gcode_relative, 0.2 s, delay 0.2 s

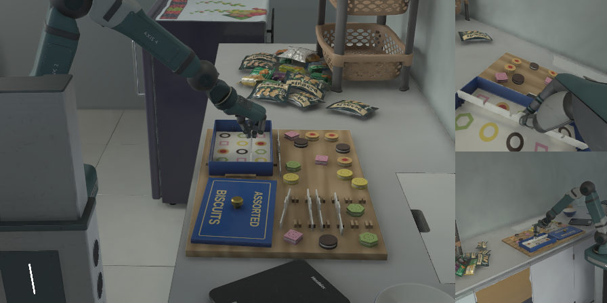R 234 -503 74, 36 -5 -93, -18 -98 -1, 0, tips 15 39 125, 17 52 126, 6 45 64. Base. Camera -1314 -429 783, 90 0 -44, -1 -100 -1

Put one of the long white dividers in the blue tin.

G91 G1 X0.0 Y-0.5 Z-5.9
